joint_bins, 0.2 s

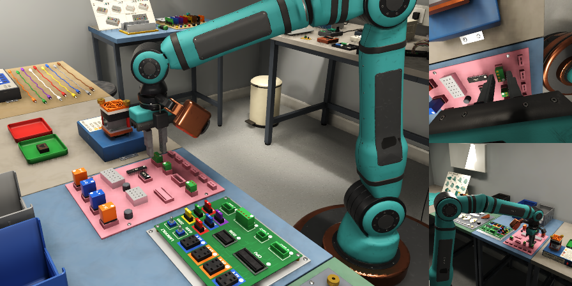R joints 13 4 105 0 71 -119, 670 -144 43, 0 0 -100, -96 -26 0, 26. Camera 838 751 512, -30 -84 -45, -94 34 0

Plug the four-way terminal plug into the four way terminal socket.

128 129 130 128 126 128 59
